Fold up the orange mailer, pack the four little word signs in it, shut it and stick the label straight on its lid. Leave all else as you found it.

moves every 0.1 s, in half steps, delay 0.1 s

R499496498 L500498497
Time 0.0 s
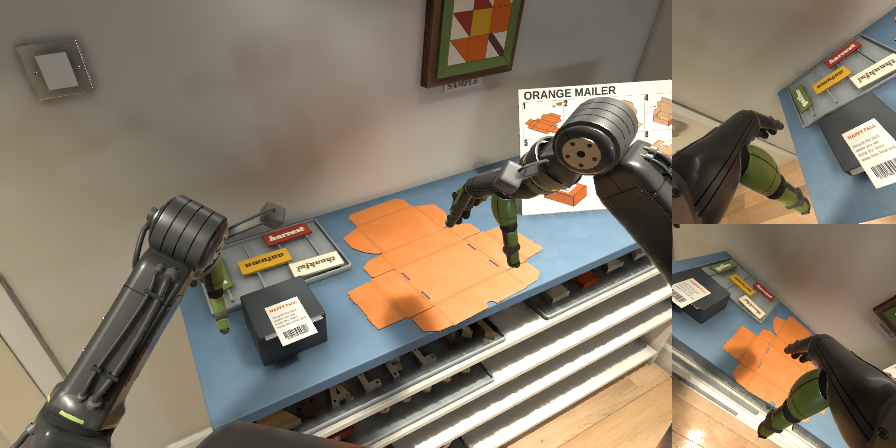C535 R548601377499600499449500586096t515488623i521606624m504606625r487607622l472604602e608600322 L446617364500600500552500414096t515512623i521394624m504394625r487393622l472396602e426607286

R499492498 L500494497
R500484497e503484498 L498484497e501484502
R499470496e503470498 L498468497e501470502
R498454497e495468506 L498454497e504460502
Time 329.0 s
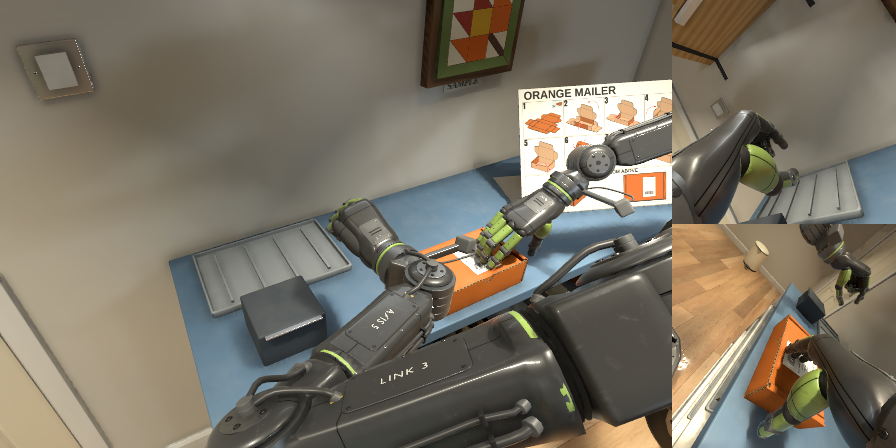C535 R578642413480598504412484455096t515488623i521606624m504607625r487607622l472604602e679570424 L499611401464561571540579453018t515477624i515430625m507457574r490460566l478461560e482591293

R504454502 L468478483t500529500i500472500
R511428509i499500500e518460497 L472478481500500500500t500528498i500473498
R527426520500500493500i499500500m499500500e525456494 L473478480t501519498i501483498
R539436531496500488500e524466493 L474478484t500508498
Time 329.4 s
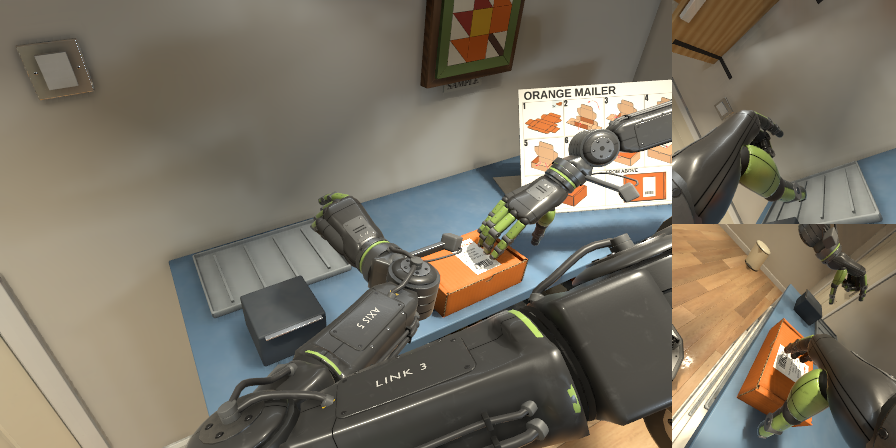C535 R580632415483598505412487454096t515488623i521606624m505606626r487607622l472604602e682563423 L492607398464561570540578453064t515507624i515399625m507457574r490460566l478461560e480583286

R544444538494500485500e521472492 L484486492e498480490
R544446542496498483500 L495494496
R546446541496498483500
R544448538497500485500
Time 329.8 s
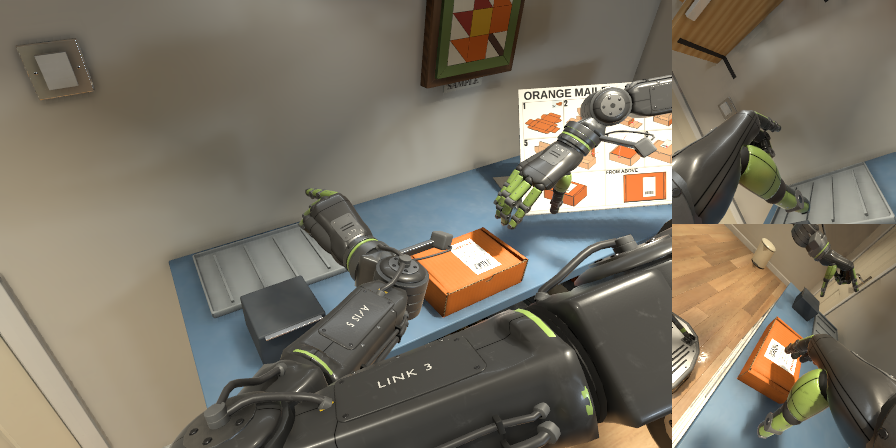C535 R590620423494600502411495454096t515488623i521606624m504606626r487607622l472604602e686557421 L489605396464561571540578453071t515512623i515395624m507457574r490460566l478461560e480580285

R528468522498500490500 L502498499
R510488508
hold
hold
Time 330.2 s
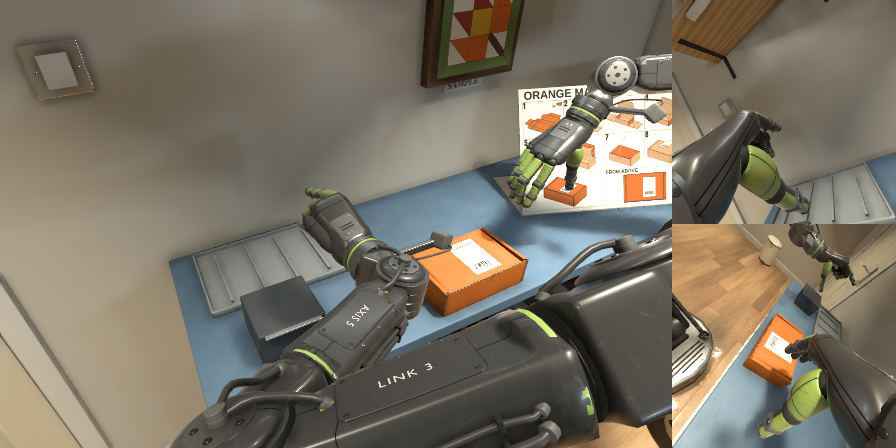C535 R595614428500600500411500454096t515488623i521606624m504606626r487607622l472604602e687556421 L489605396464561571540579453071t515512623i515395624m507457574r490460566l478461560e480580285

R502498499
hold
L503498498
L503496498
L503496498
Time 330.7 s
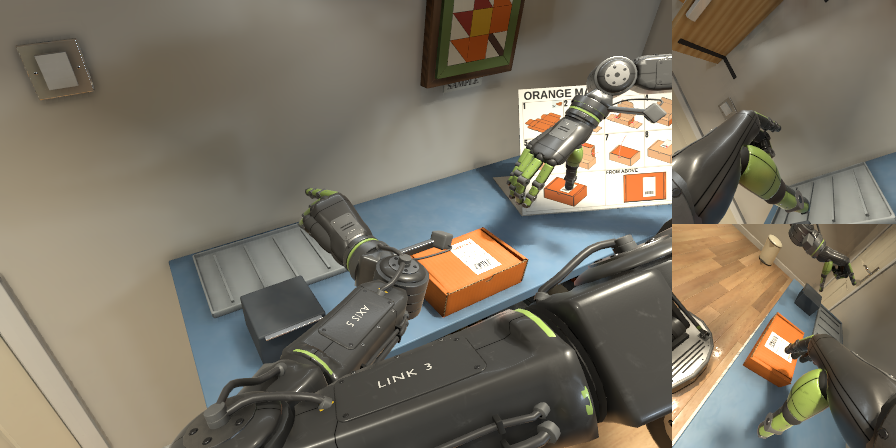C535 R595614428500600500411500454096t515488623i521606624m504606626r487607622l472604602e687556421 L489605396464561570540578453071t515512623i515395624m507457574r490460566l478461560e480580285

hold
hold
hold
hold
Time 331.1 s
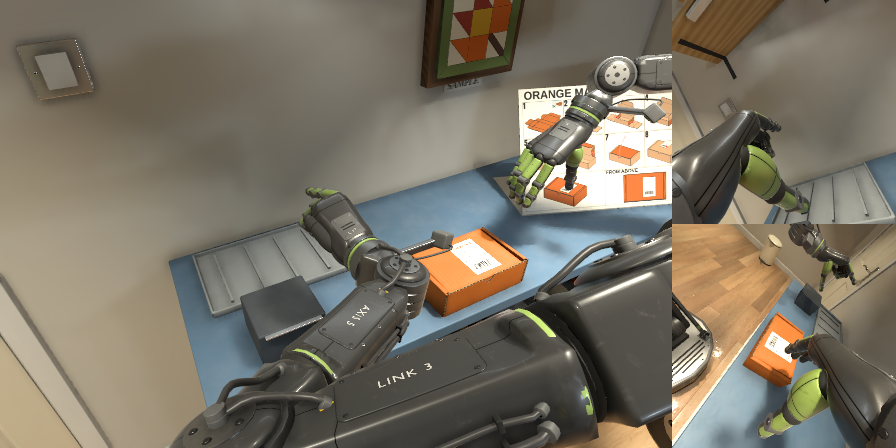C535 R595614428500600500411500454096t515488623i521606624m504606626r487607622l472604602e687556421 L489605396464561571540579453071t515512623i515395624m507457574r490460566l478461560e480580285

hold
hold
hold
hold
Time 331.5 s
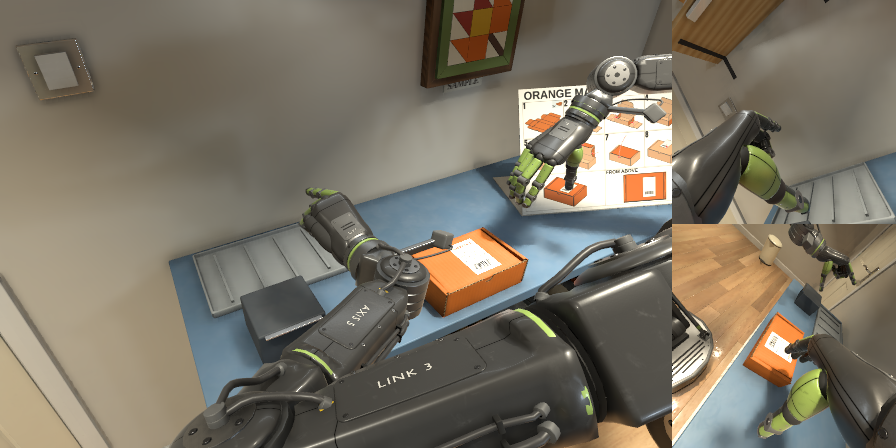C535 R595614428500600500411500454096t515488623i521606624m504606626r487607622l472604602e687556421 L489605396464561571540579453071t515512623i515395624m507457574r490460566l478461560e480580285

hold
hold
hold
hold
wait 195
done
